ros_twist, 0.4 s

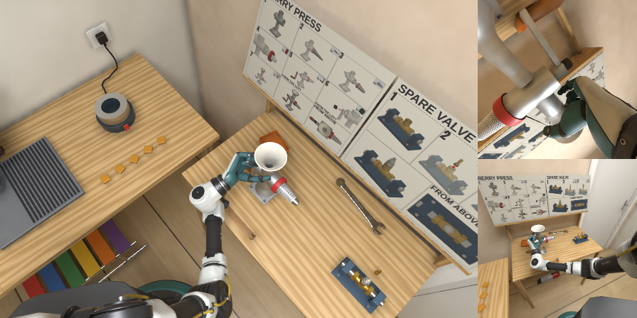R 411 -546 1043, -25 -91 34, 96 -27 -2, 51, tips 15 2 124, 15 91 126, 6 44 69, -10 41 60, -22 40 55. Base. Camera -18 -376 1968, 45 -9 -89, -19 -98 0

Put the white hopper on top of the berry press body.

twist: {linear: {x: 0.013, y: 0.045, z: 0.000}, angular: {x: 0.00, y: 0.00, z: 0.00}}
gripper: {position: 0.050}
thumb: {thumb_x: 0.000, thumb_y: 0.000, thumb_z: 0.000}
index: {index_x: 0.000, index_y: 0.000, index_z: 0.000}
middle: {middle_x: 0.000, middle_y: -0.002, middle_z: 0.010}
ring: {ring_x: 0.000, ring_y: 0.000, ring_z: 0.003}
little: {little_x: -0.002, little_y: 0.001, little_z: 0.003}
cmd_vel: {linear: {x: 0.000, y: 0.000}, angular: {z: 0.000}}
